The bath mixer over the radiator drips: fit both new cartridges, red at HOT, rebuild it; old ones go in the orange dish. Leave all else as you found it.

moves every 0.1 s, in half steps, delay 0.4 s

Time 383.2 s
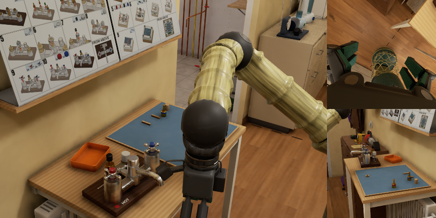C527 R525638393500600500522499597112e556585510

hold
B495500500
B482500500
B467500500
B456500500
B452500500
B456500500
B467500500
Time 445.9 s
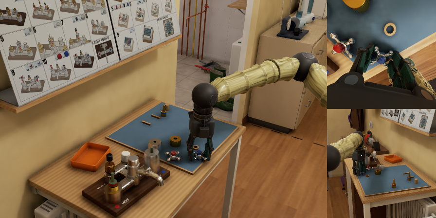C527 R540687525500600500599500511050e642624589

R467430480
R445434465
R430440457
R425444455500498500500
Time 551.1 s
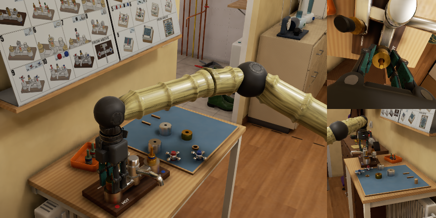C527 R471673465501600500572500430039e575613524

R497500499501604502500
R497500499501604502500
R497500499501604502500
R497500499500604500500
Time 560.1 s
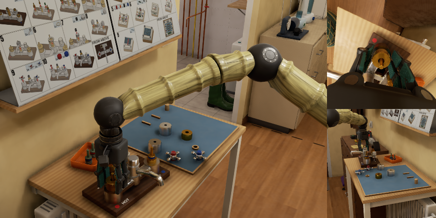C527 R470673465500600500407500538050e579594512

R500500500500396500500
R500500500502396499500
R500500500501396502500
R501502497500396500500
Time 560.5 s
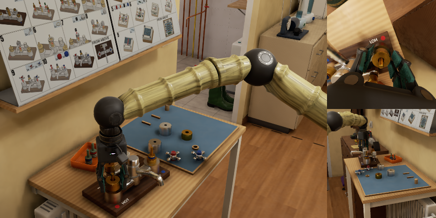C527 R470673465500600500407500465050e578600517

R502500499500396500500
R500500500500396500500
R500500500500396500500
R500500500500396500500
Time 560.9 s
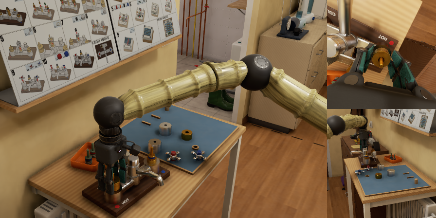C527 R470673465500600500460500409050e577606521

R500500500500396500500
R499498498501398502500
R501500497501396502500
R502502499502396499500
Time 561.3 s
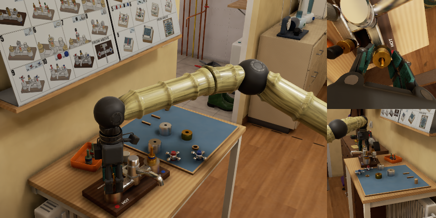C527 R470673465500600500537500407050e575611524

R500500500502396499500
R500500500500396500500
R500500500500396500500
R500500500500396500500
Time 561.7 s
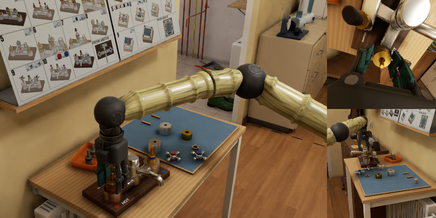C527 R470673465499600500592500461050e575615526

R500500500500396500500
R500500500502398499500
R502500499503396501500
R501498497501396502500
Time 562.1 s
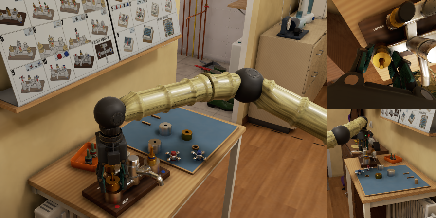C527 R470673465500600500592500538050e574620527

R500498500500404500500
R500500500500440500500
R499502498500480500500
hold
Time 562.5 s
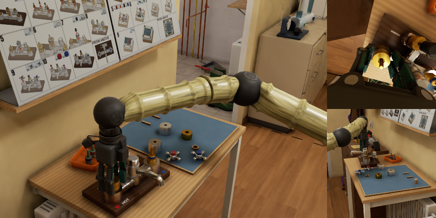C527 R470673465500600500538500593050e573623528

hold
R502500499500522500478
R502500499500550500500
R500500500500574500500
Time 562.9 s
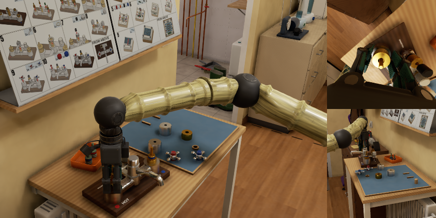C527 R470673465500600500492500600050e573625528

R500500500500592500500
R499500498500602500500
R499500498500604500500
R499500498500604500500
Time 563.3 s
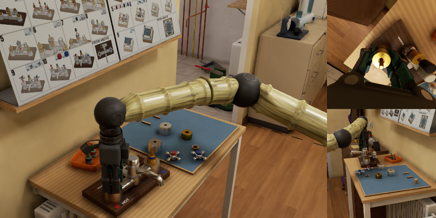C527 R470673465500600500511500599040e573624528

R499500498500604500500
R499500498498602501500
R499500498498602501500
R499500498498602501500
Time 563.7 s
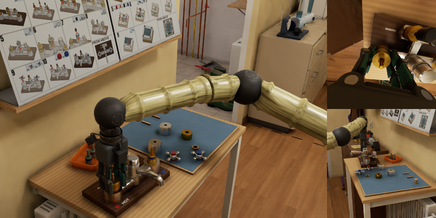C527 R470673465500600500575500566039e573621527

R499500498498604501500
R499500498498604501500
R499500498498604501500
R499500498498602501500
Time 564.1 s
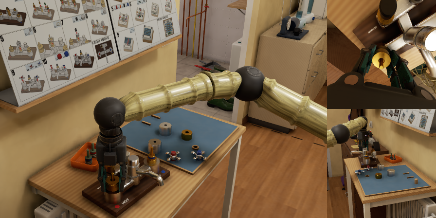C527 R470673465500600501600500494039e574617526

R499500498498602501500
R499500498498602501500
R499500498498604501500
R499500498498604501500
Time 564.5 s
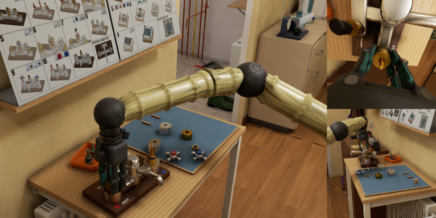C527 R471673465500600500566500425039e575613524

R499500498498598501500
R497500499499572503500
R497500499499544503500
R497500499499532503500
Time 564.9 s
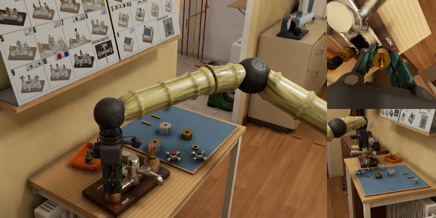C527 R471674465500600500494500400039e576608522

R497498499499530503500
R497500499499530503500
R497500499499530503500
R497500499501530502500
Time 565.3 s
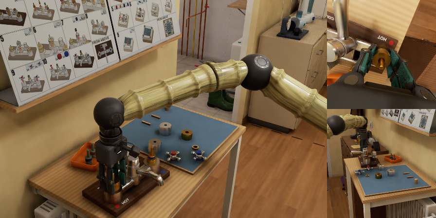C527 R471674465501600500442501418039e577605520

R497500499501530502500
R497498499499530503500
R497498499501530502500
R499498498501530502500
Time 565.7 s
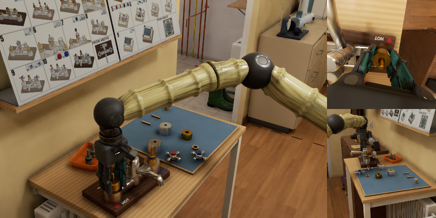C527 R471674465501600500425501434039e577603519

R499498498499530503500
R499498498499528503500
R499498498501528502500
R499498498501530502500
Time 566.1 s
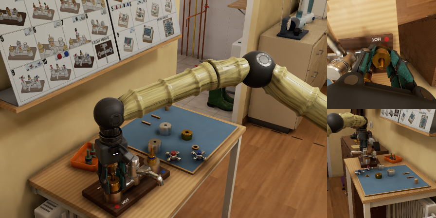C527 R471674465501600500412501453039e577601518

R499498498501530502500
R499498498501530502500
R499498498501530502500
R499498498501530502500
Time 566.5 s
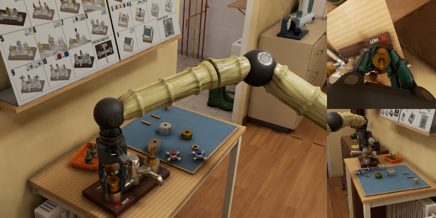C527 R471674465501600500403501474039e578600517

R499498498501530502500
R500500500500490500500
hold
R500500500
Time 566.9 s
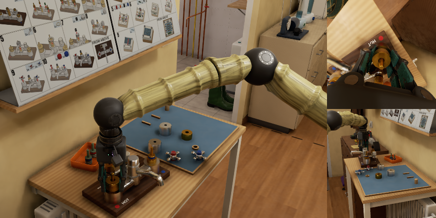C527 R470674465501600500400501496039e578598515

hold
hold
R500500500500508500500
R498500501500518500500
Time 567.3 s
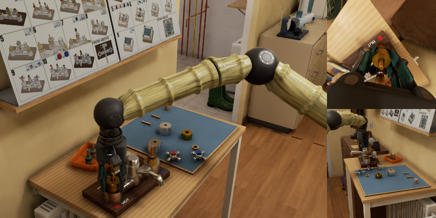C527 R471674465500600500400500499039e578598515

R498500501500524500500
R498500501500524500500
R498500501500518500500
hold
hold
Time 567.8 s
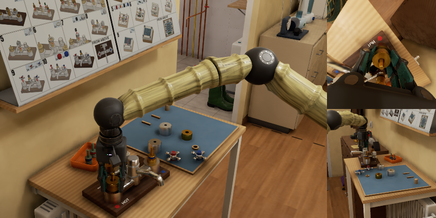C527 R471674465500600500400500503039e578598515

R498498501500506500537
R498496501
R499486498501506502500
R502472499499500503500
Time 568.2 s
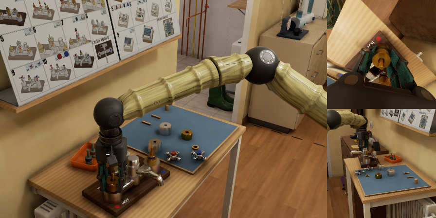C527 R470674465500600500401500513039e578597514

R503452503498470501500
R505434511500438500500
R510430528503420501500
R519436542503414501500
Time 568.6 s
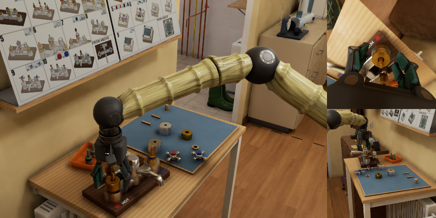C527 R470673465500600500401500515077e579596514

R527456560500412500500
R531478574499410498500
R533496579502410499500
R534500577502412499500
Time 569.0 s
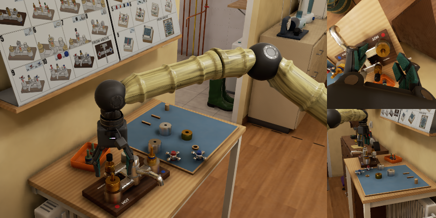C527 R471660468499600500403499476076e581594518

R536500576500412500500
R535500578500412500500
R533502579502410499500
R533504577502410499500
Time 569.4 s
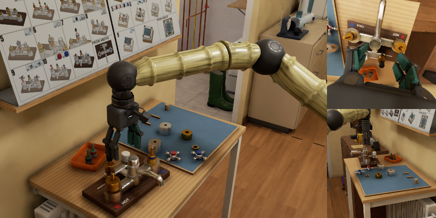C527 R478654483499600500440500420076e588596532

R534508575502410499500
R535514578502412499500
R534522575500412500500
R531528574502410499500
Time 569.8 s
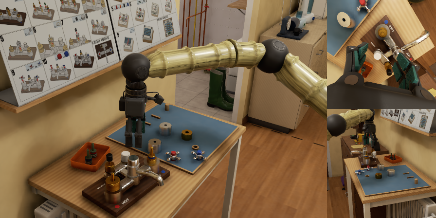C527 R486654500499600500504500400076e597601548

R531536569502410499500
R529542566502412499500
R527550560502412499500
R523554551502418499500
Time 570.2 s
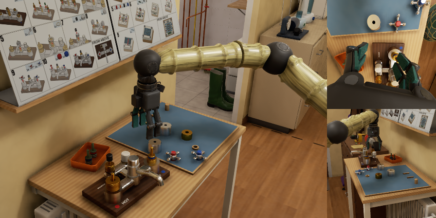C527 R493657517499600500566500425076e606607561

R513550529500444500500
R504540509500472500500
R499522498
hold
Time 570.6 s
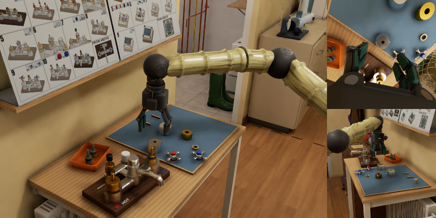C527 R499666532499600500599501483076e614616571

R501498497500500500500
hold
hold
hold
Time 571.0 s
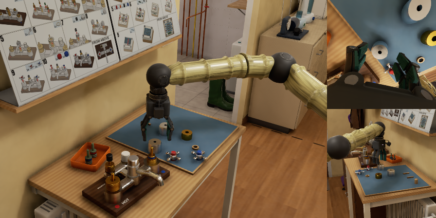C527 R501675536499600500599501511076e616621575

hold
R496510502502498499500
R493524503502496499500e491516500
R494536501
R496542500
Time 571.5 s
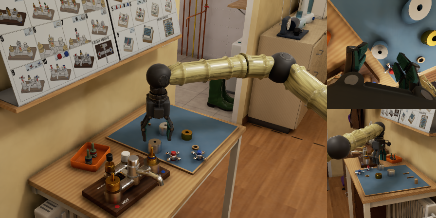C527 R501675536499600500599501511076e616621575

R500532500
R501522497
hold
R500504500
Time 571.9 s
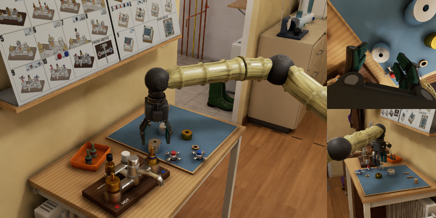C527 R500680537500600500599500513076e614623575

hold
hold
R499498498500500500460
R499498498500500500460
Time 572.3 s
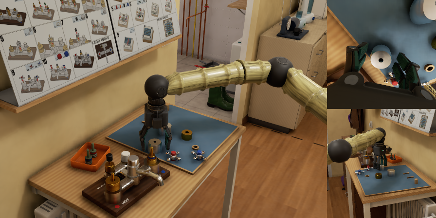C527 R500685537500600500599500513076e614625575

R499498498500500500460
R502498499500500500460
R502500499500500500490
R500500500500500500490
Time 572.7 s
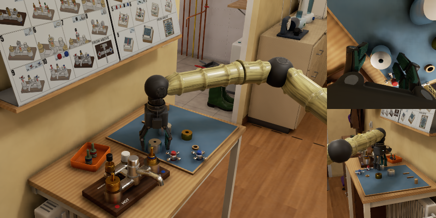C527 R500686537500600500599500512075e614625575

R499496498500500500490
R499480498
R499458494
R493434479
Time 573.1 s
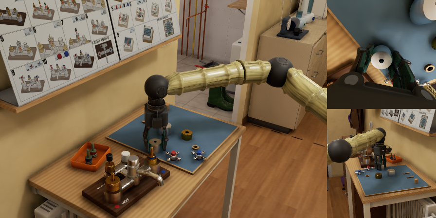C527 R500685537500600500599500513049e614625575

R484420459
R475420439
R470430424
R466438414
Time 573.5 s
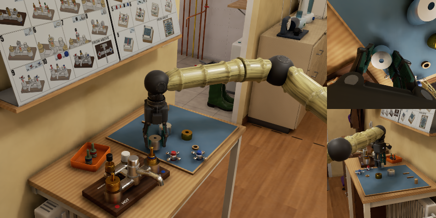C527 R499680536500600500599500512049e614624575

R463442413
R464446409
R463452407
R461464403
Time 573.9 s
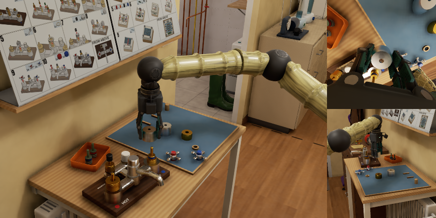C527 R494663522500600500599500513049e607615566

R460476402e446492432
R459486398
R457496399
R459502398
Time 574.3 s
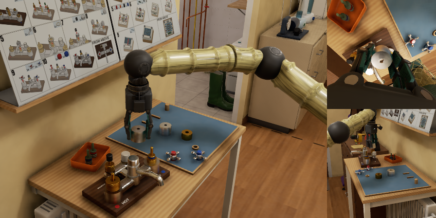C527 R485652502500600500599500512049e596609553

R460510402
R469534422
R479558448
R490560478498500501500
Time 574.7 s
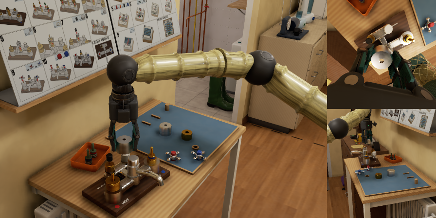C527 R476650480500600500599500512049e584607536

R498548495
R502524499
hold
hold
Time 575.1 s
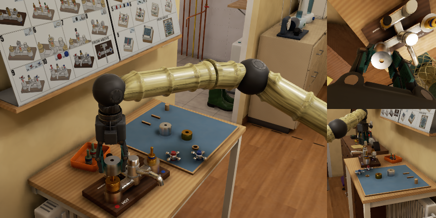C527 R470659465500600501599500512049e576610523

hold
hold
hold
hold
hold
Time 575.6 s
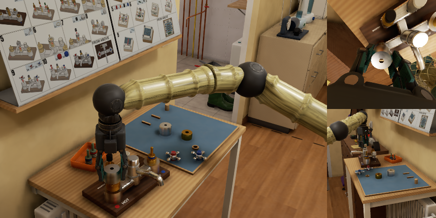C527 R470663465500600500599500513049e575613524

hold
R500502500
R502506499
R502510499
R500510500
R500508500
R499508498
R501510497
R502510499
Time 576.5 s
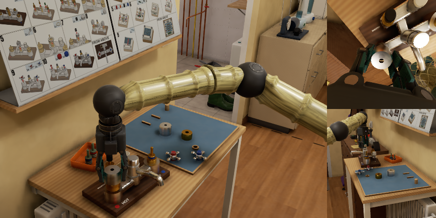C527 R470665465500600500599500513049e575613525

R500508500
R500508500
R500510500
R500510500
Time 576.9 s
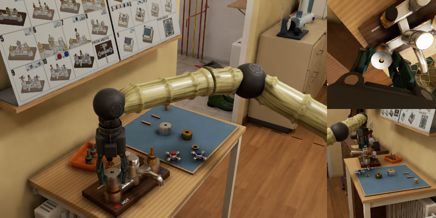C527 R470667465500600500599500513049e575614525

R500508500
R502508499
R502510499
R500510500
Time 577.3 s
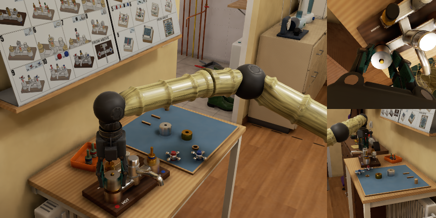C527 R470669465500600500599500513049e574615526

R500508500
hold
hold
R499500498500500500523
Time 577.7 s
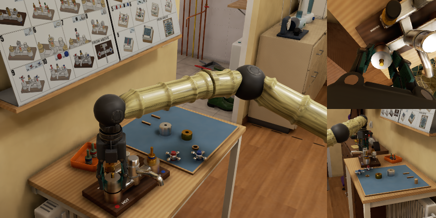C527 R470671465500600500599500513049e574616526

R499498498
R500486500
R503470501
R506448504
